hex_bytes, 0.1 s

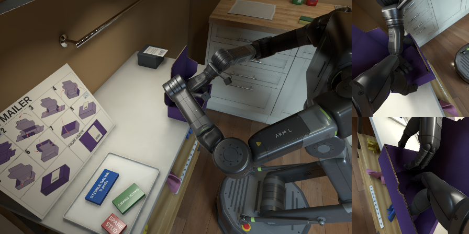R 100 703 819, -4 100 8, -95 -1 -33, 93, tips 16 -6 124, 21 102 125, 4 102 125, -13 103 122, -28 101 104. L 56 670 717, 1 100 2, -30 2 -95, 42, tips 15 -18 125, 21 -75 125, 4 -75 125, -12 -76 122, -27 -78 110. Base. Camera 1539, 1 70 71, 100 -2 0

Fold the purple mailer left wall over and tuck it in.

8008008008008008000848008008008008008008008008008008008008008008008048058557E98048049888008008007FF80E8008047F980E800819800800800800800800800
